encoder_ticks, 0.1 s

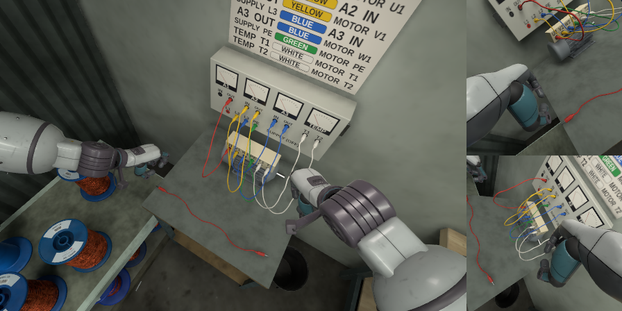R joints 120 63 -99 124 72 -62 29, 630 -204 309, 2 -16 -99, 82 57 -8, 7, tips 24 38 133, 27 78 135, 8 54 93. L joints 115 73 -126 129 25 -43 77, 577 285 103, 9 -6 -99, -98 18 -9, 7, tips 24 -39 133, 26 -78 135, 9 -54 93. Torso joints 504. Base. Camera 336 -116 879, 49 20 -85, 49 -87 8
3417,2760,923,3457,2871,1342,2375,7,24,38,133,27,78,135,8,54,93,3357,2882,613,3511,2333,1564,2930,7,24,-39,133,26,-78,135,9,-54,93,504,0,0,2048

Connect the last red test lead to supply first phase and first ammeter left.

3380,2810,900,3520,2776,1360,2487,7,24,38,133,26,77,135,8,54,93,3308,2867,649,3532,2337,1459,2988,7,24,-38,133,26,-78,135,9,-55,93,504,0,0,2048
